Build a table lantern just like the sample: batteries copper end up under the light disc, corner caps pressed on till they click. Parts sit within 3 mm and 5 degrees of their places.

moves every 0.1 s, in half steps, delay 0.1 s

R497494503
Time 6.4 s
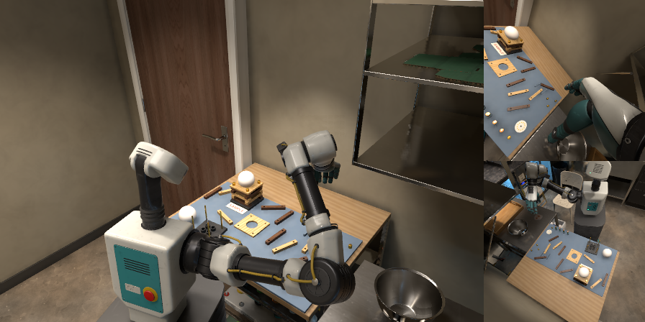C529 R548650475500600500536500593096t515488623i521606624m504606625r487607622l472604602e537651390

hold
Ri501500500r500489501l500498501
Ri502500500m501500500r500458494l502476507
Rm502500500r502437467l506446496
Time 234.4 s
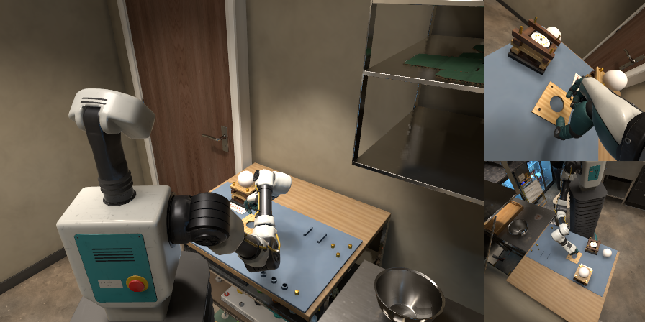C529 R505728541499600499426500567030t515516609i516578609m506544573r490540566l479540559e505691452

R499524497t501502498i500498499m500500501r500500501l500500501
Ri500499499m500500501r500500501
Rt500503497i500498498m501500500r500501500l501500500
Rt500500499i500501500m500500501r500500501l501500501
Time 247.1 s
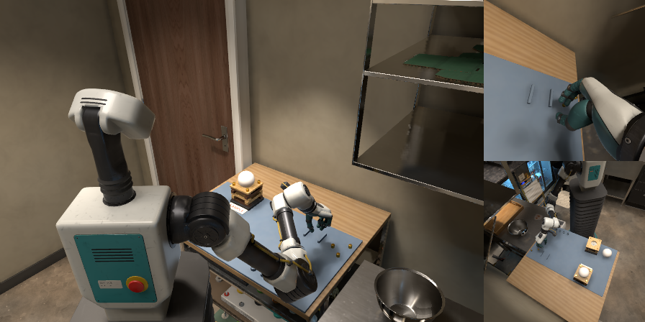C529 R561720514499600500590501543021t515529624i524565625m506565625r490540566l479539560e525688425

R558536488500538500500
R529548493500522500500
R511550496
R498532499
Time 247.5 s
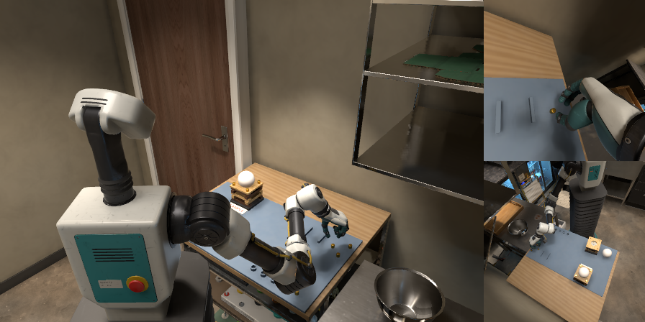C529 R574728512499600500599501516021t515529624i524565625m506565625r490540566l479539560e523688431

R496514498
hold
hold
R498508499501500498500
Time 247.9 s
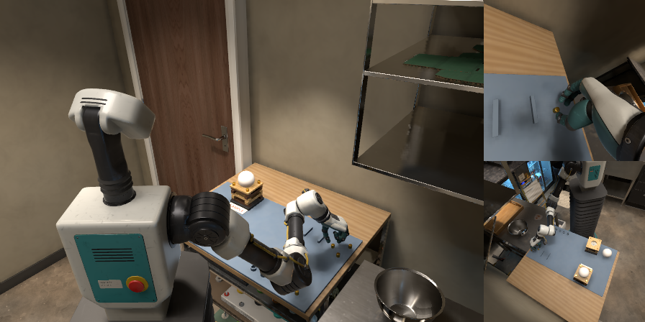C529 R574732512499600500599501516021t515529624i524565625m506565625r490540566l479539560e522689431

R496518498
R496528498
R498528499t500504500i500496500m500496500
R497520501
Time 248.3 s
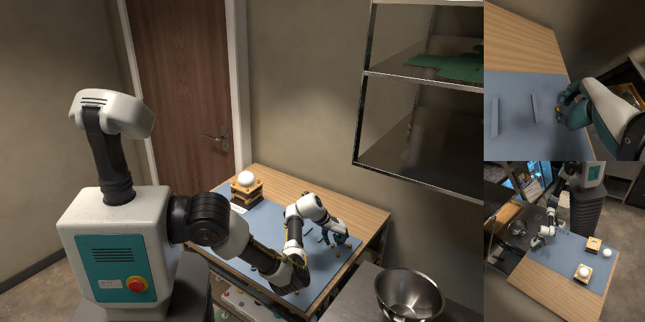C529 R574735511500600500599500516021t515529624i524565625m506565625r490540566l479539560e521690431

R498508499i500496500m500496500
Rt500503500i500496500m500496500
Rt500503500i500496500m500496500
R498500499i500495500m500496500
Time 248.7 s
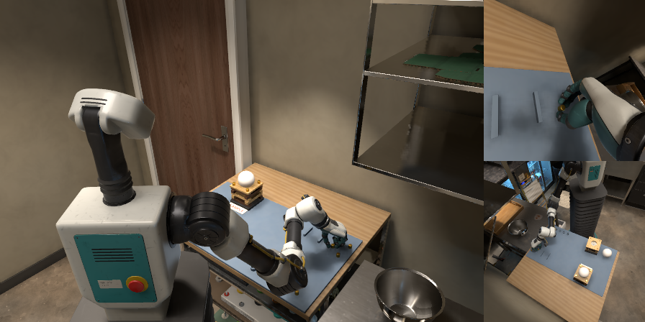C529 R574738512500600500599500516012t515532624i524560625m506560625r490540566l479539560e520691431

Rt500504500i500495500m500496500
R498500499t500505500i500495500m500496500
Rt500501500i500499500m501500500
Rt500506498i499498499m500499499r500500499l500500499
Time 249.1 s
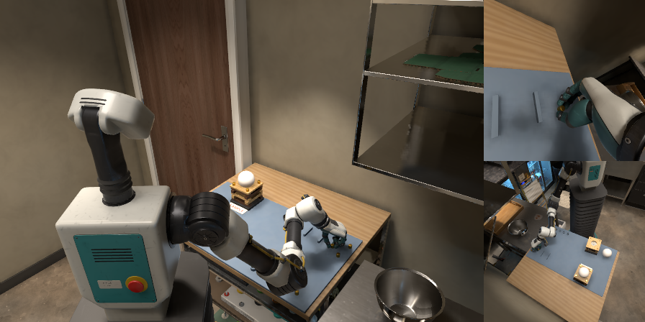C529 R574738512500600500599500516008t515533625i524555626m506556626r490540566l479539560e520691431

R496488498t501510497i499497498m500497498r500500497l500500497
R491466500l501500497
R478448506501492498500i499495498m499495498r500500497
R458446510501478498500r500500497l501501498
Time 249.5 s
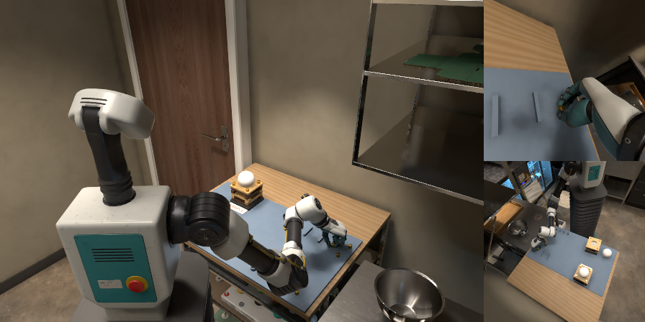C529 R573735512500600500599500516006t515535624i524556625m507557625r490540563l479539557e521690431

R434456515498462499500l500500498
R412462522498446499500r500500497l500500498
R396468528499438502500r500500497l500500498
R391468528499436502500
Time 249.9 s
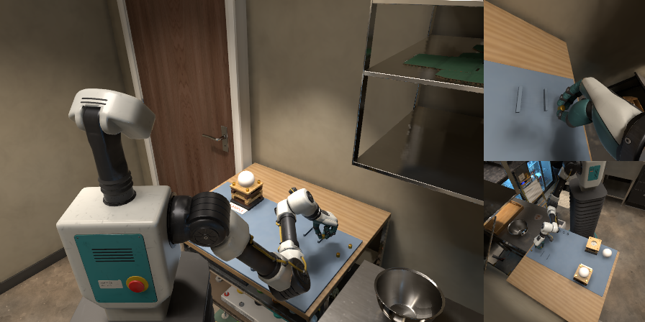C529 R563727515501600500593499537006t515535624i524555625m506556625r490540560l479540555e521692427

R389468529500436500500r500501498l500501498
R389468529500434500500
R389468529499436502500
R389468529499434502500r499501498l500501499
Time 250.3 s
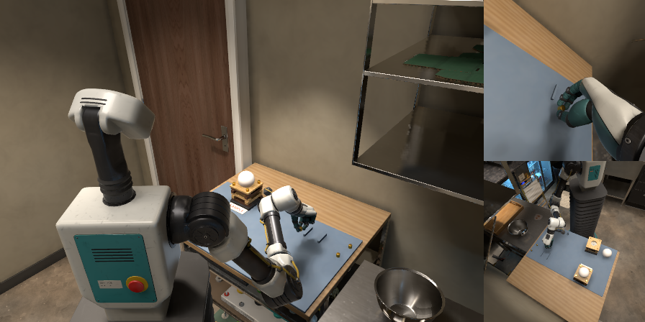C529 R542722520501600500569499573006t515535624i524555625m506556625r490541558l479541553e515696425

R390468530499436502500
R390468530500436500500
R390468530499436502500r500502499l500501499
R391470528499436502500
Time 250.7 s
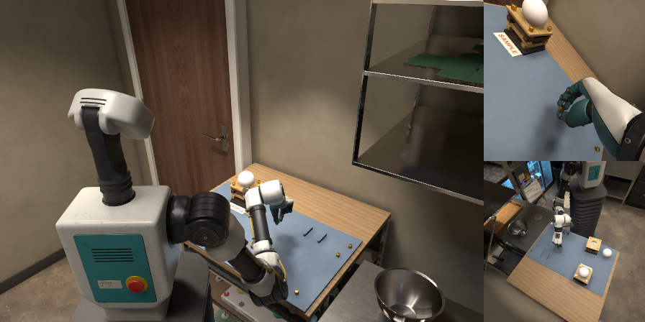C529 R518715527501600500526500597006t515535624i524555625m506556625r490542556l478542552e503700433

R391468528499436502500
R389468529502434501500
R389468529500434500500
R389468528500436500500
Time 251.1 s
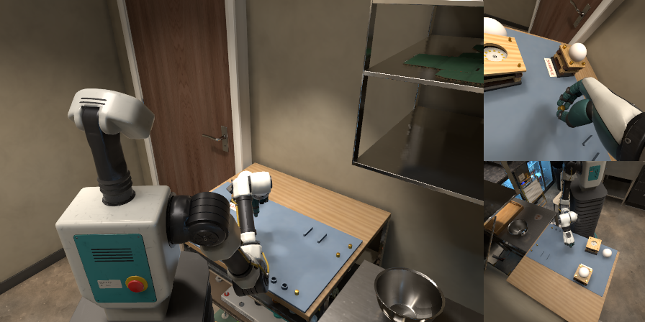C529 R499710532501600500488500599006t515535624i524555625m506556625r490543556l478542551e493701441

R389466528499436502500
R389468528499436502500
R402478524500442500500
R422498518500454500500
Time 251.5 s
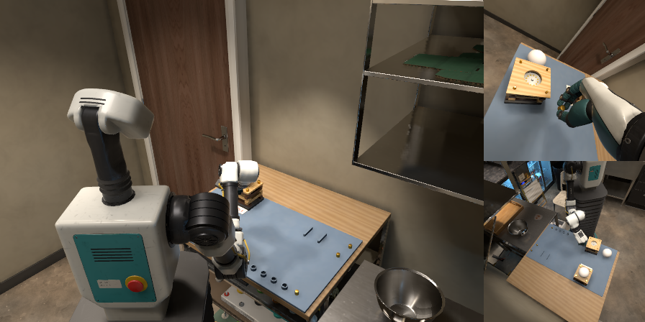C529 R478705538501600499447501585006t515535624i524555625m506556625r490543556l478542551e479697453

R449522510500470500500
R477540503
R494538499
R499522497
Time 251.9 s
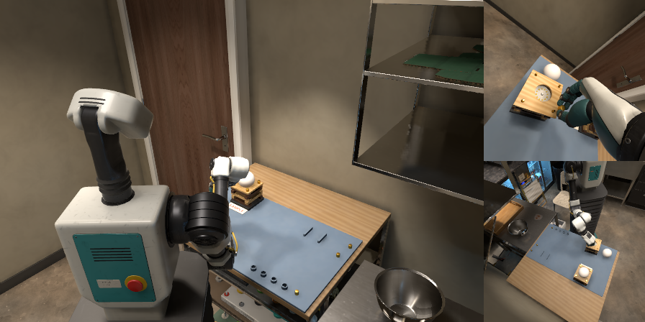C529 R467709541501600499429501570006t515535624i524555625m506556625r490543556l478542551e471696457

hold
hold
hold
R498498499
R499502497501500503500
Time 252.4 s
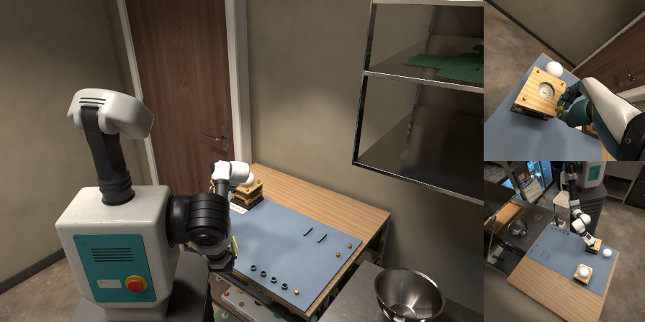C529 R467711541501600500429501571006t515535624i524555625m506556625r490543556l478542551e471696456

R500506496
R500508496
R499506497t500509497
R498506499
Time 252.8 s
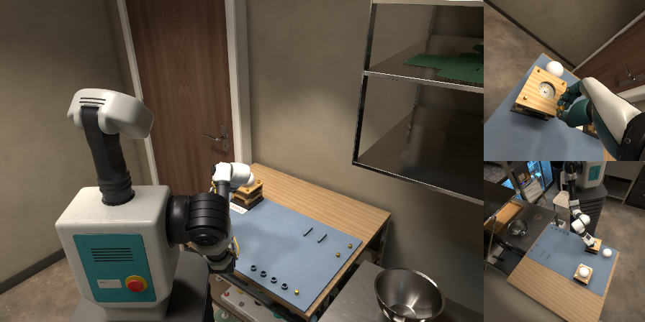C529 R467713541500600500429500571006t515535624i524555625m506556625r490543556l478542551e472697455

R496506498
R497506497
R499506497
R498506499
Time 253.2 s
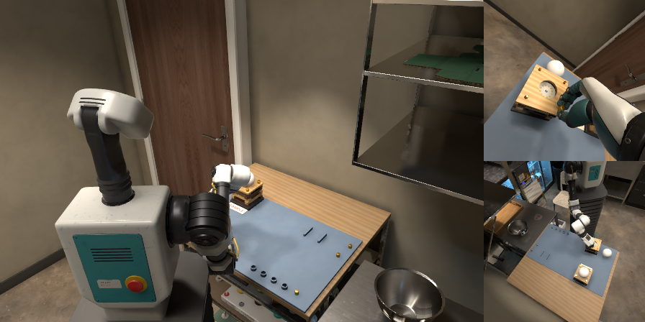C529 R467715541500600500429500571005t514535624i524555625m506556625r490543556l478542551e472697455

R498506499
R498496499
hold
hold
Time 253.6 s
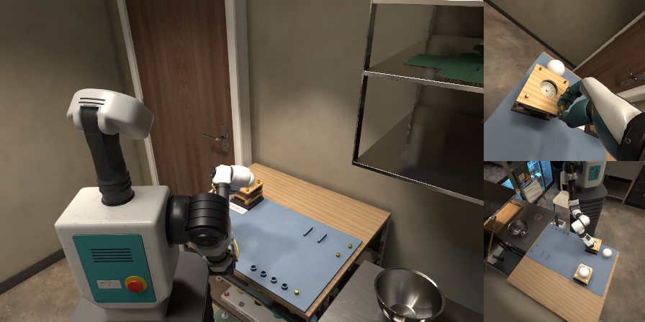C529 R467715541500600500429500571005t514535624i524555625m506555625r490543556l478542551e472697455

hold
hold
hold
Rt501505498i499497499m500498499
R498496499t500501500i500499500m500499500
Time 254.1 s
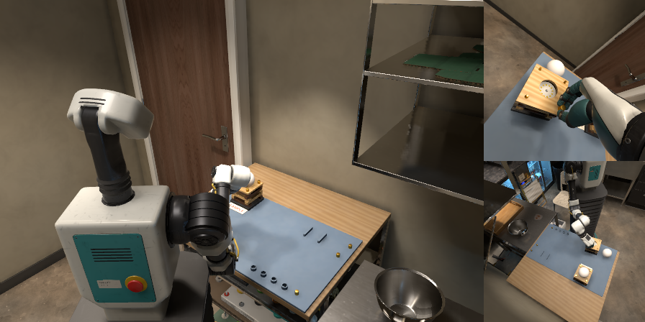C529 R467715541500600500429500571005t514535624i524555625m506555625r490543556l478542551e472697455

Rt500498500i500502500m500502500
Rt500497500i500503500m500503500
Rm500503500
hold
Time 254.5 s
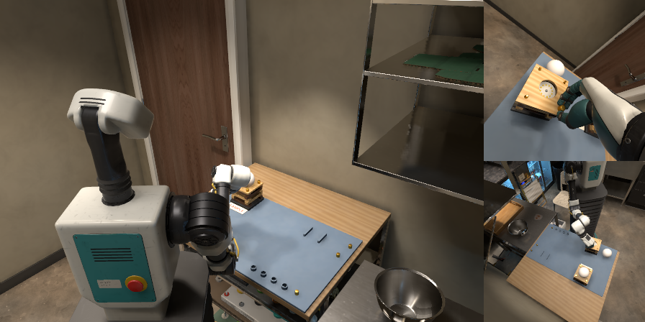C529 R467715541500600500429500571011t514532624i524558625m506558625r490543556l478542551e472697455

Rt500501500i500503500m500502500r500498502l500498502
R497494497t501501500m500502500r500499504l500499502
R497490497r500498507l501498505
R496488498m501502500r500499506l501499503
R498488499r500500504l501499505
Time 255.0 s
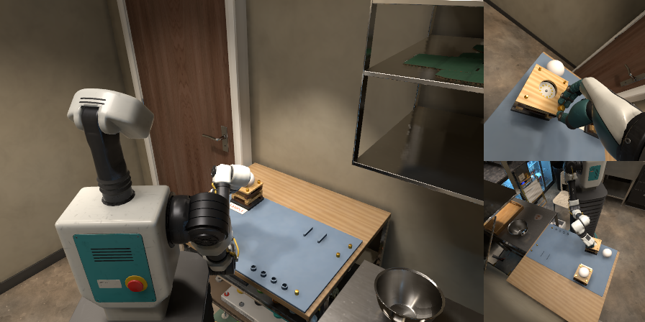C529 R467714541500600500429500571013t515533624i524561625m506560625r490542560l478541553e472697455

R498488499r500500502l501499504
R499486497t500504500i500496500m500496500r500499503
R498486499
R498488499i500495500m500496500l500500501
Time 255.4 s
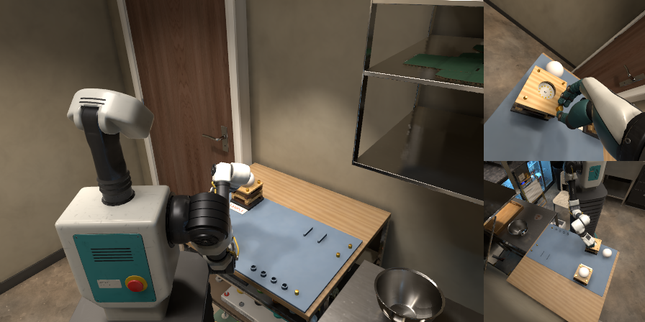C529 R467712541500600500429500571012t515533624i524560625m507561625r490541564l479539559e472696456

Rt500503500i500495500m500496500
R497496497t500503500i500495500m500496500
R497502497t500503500i500495500m500495500
R497506497t500503500m500495500
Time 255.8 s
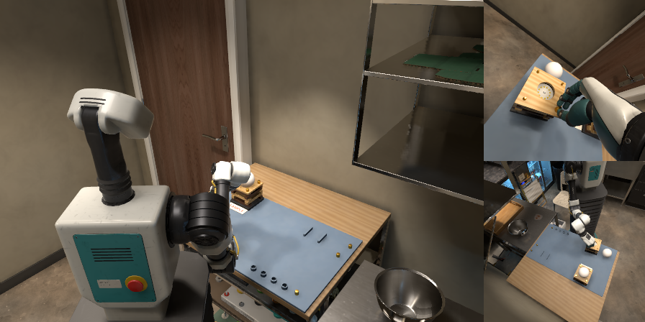C529 R467711541500600500429500571002t515538624i524554625m506555625r490540566l479539560e472696456

R498508499t500503500m500500501
R499510497t500504500m500501500
R499514497t500502499i499498499m500498499
R497516497t501510497i498494498m499493497r500501498l500500498
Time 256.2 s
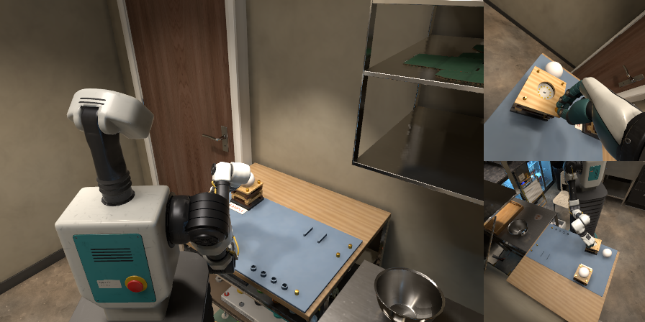C529 R467712541500600500429500571000t515540624i524551626m506553626r490540566l479539560e472696456

R496520498t502516493i497490496m499489495r500500497
R498498499500500500500t502519492i497490496m499488494l501500497
Rr500500497
Rr500500497l501501497
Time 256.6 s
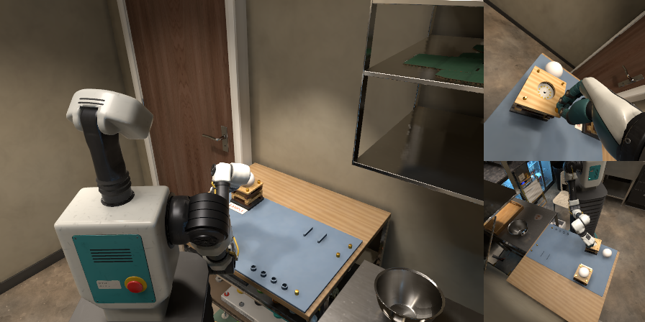C529 R467712541500600501429499571000t515542623i524549625m506553626r490540563l479539557e472697456

Rr500500497
hold
Rr500501497l500500498
R497498497498500499500
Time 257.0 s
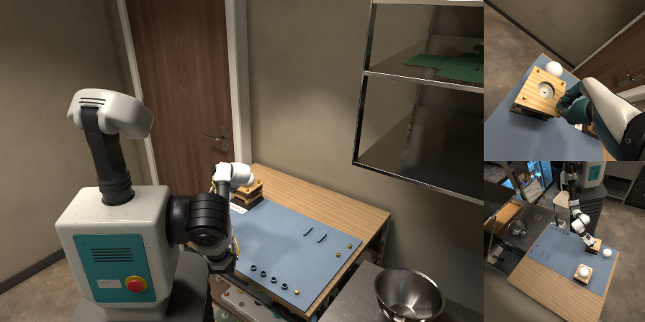C529 R467712541500600501429499571000t515542623i524549625m507553626r490540560l479540554e472697455

R497496497
R497490497r500501498l500501498
R502472495
R510454493500502500500t502514495i498493497m499490495
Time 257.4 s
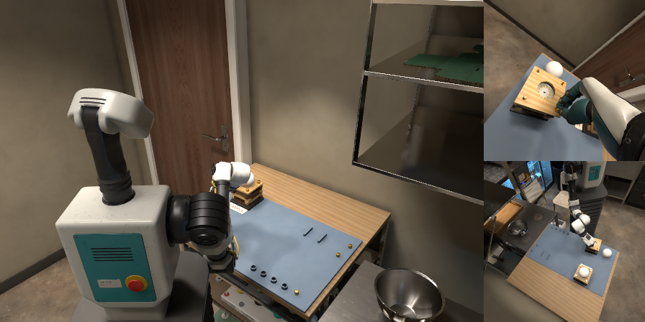C529 R467712541500600500429500571000t515542623i524549625m507553626r490541557l479541552e472696456

R530454487500516500500t502506498i499498499m499496497r500500501l501499501
R553474484500532500500t501494500i500508500m500507499r500499506l501499505
R580496478500548500500t500486501i501514501m501514500r500499505
R601506475500558500500t500485502i501514501m500513501l500499503
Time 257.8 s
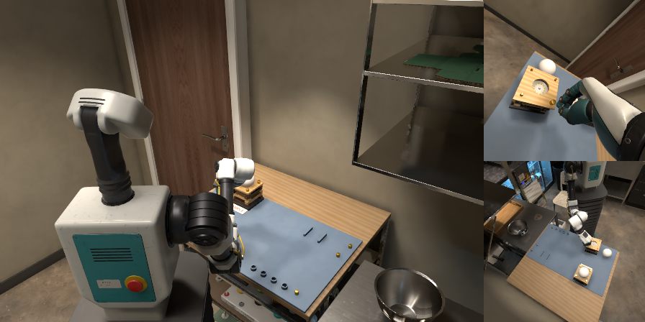C529 R475705539500600500440500580000t515542623i524553625m506554624r491541560l479540554e477696455

R611514471500564500500i500510500r499500502l500500502
R611514471500564500500
R610512470501564498500r500500502l500500502
R611512471499564497500r500500502l500500502
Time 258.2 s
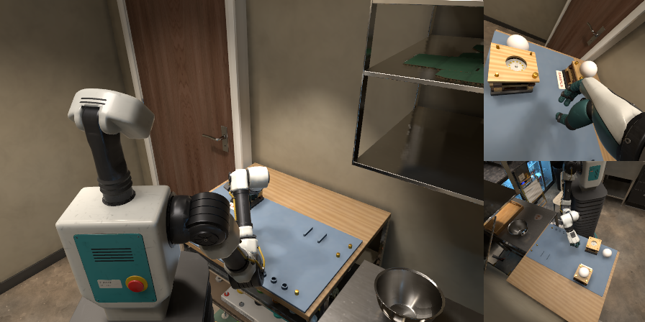C529 R496709533499600500478500597022t515529625i524565625m506565626r490540563l479540557e492700444

R611514471499564497500r500500502
R613514471498564499500r500500502l500500501
R612514469500564500500
R611514471501564498500
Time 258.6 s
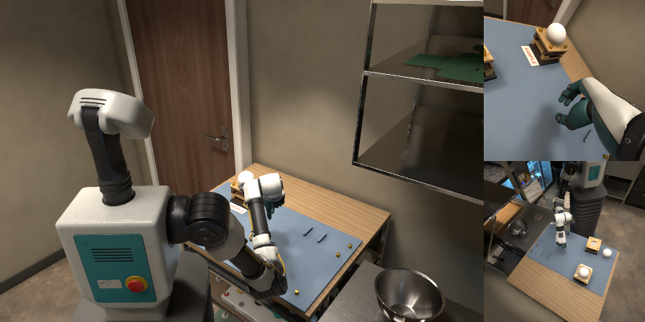C529 R521712527499600499526501597022t515528625i524566625m506565626r490540566l478539559e511697431

R611514471501564498500
R611514471499564497500
R611512471499564497500
R611512472499564497500
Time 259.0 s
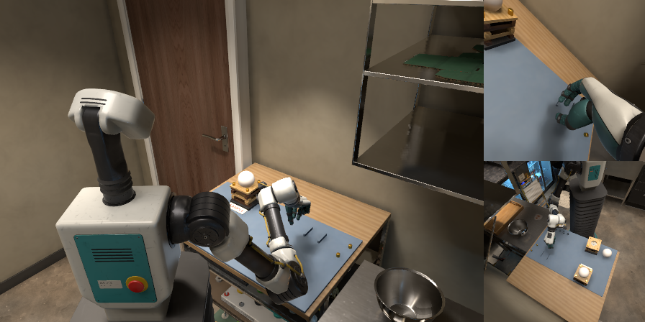C529 R541715522500600499560501580022t515528625i524566625m506565626r490540566l478539559e519693426

R611512472501564498500
R613514471500564500500
R611514471500562500500
R611512471498562499500
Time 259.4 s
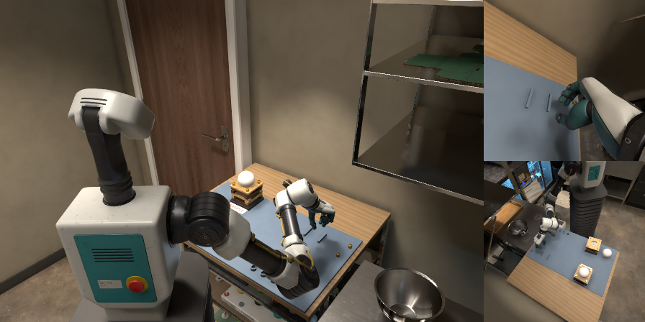C529 R563718516499600499588501548022t515528625i524566625m506565626r490540566l478539559e526687426

R609512472499564497500
R604514474499562497500
R580526478499548497500
R556538483499532497500
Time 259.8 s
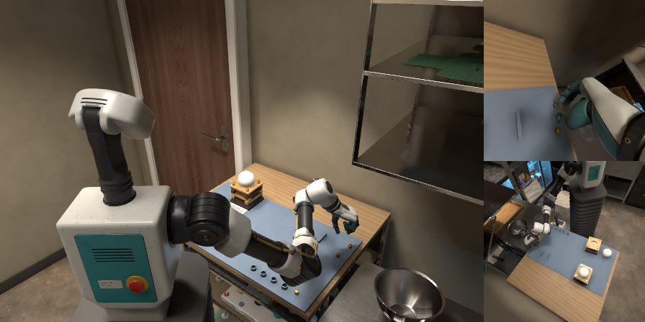C529 R585722511499600499600501508022t515528625i524566625m506565626r490540566l478539559e529683433

R526548490501516498500
R508548497
R498530499500502500500
hold
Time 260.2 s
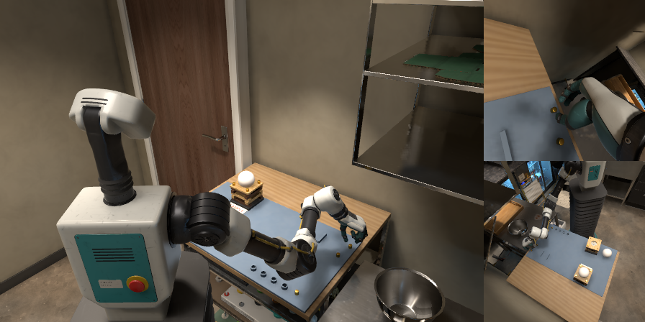C529 R590731509499600499600501498022t515528625i524566625m506565626r490540566l478539559e526683438

hold
hold
R498508499501498498500
R497520501502498496500
R497530501
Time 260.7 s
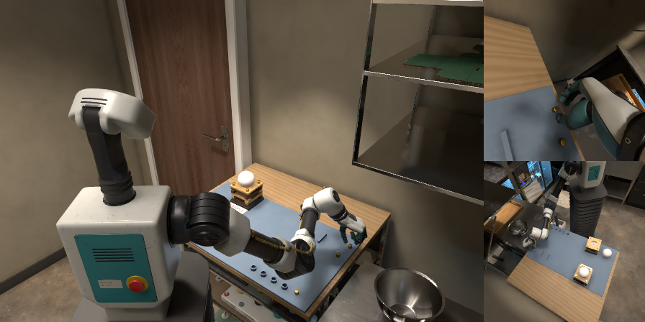C529 R590732510500600499600500498022t515528625i524566625m506565626r490540566l478539559e525684439

R497528501t500507500i500496501m500494500
R497518501
R496508498i500495500m500494500
Rt500507499i500493499m500494499
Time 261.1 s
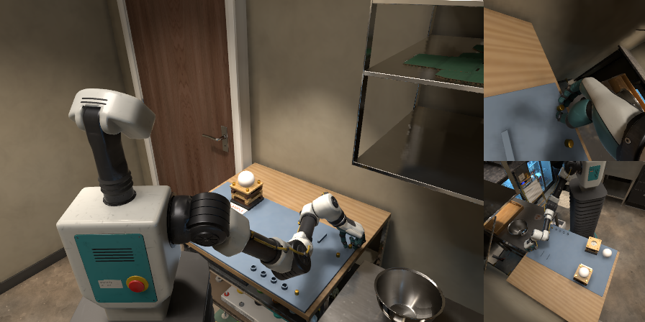C529 R590738510501600500600499498014t514533625i524562626m506560626r490540566l478539559e523685440

Rt501507499i500493499m500494499
Rt500507499i500494500m500495500
Rt501504499i499499500m500499500
Rt501508498i499498499m500499499r500500499l500500499
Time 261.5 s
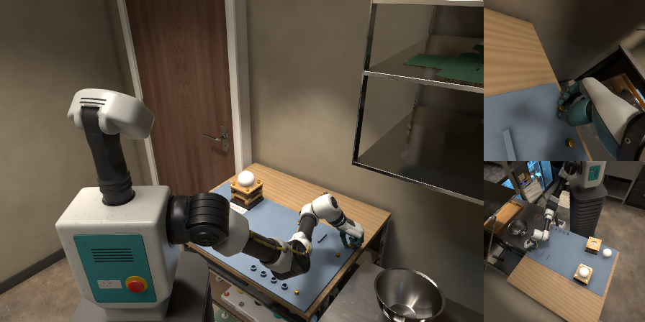C529 R590738510501600500600499498007t515534625i525557626m506556626r490540566l478539559e523685440

Rt501512496i499497498m499497497r500500497l501500497
hold
R496488498t501512496i499495498m500496498r500500497
R492464499t501511497m500496499r500500497l501500498
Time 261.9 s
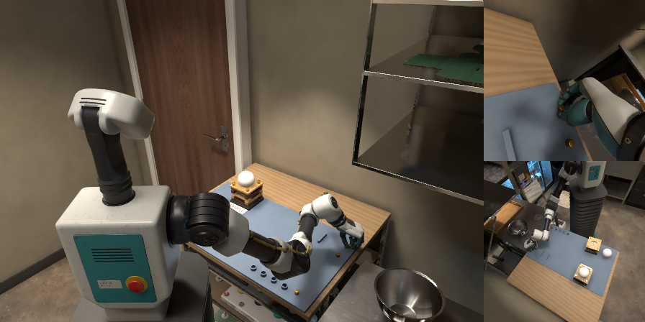C529 R590738510501600500600499498006t515536625i524557625m506555624r490540564l479539557e523685440

R479446504500492500500l500500498
R459448508500478500500r500500497l500500498
R434462517500460500500i498494498r500500497l500500498
R411468524500446500500
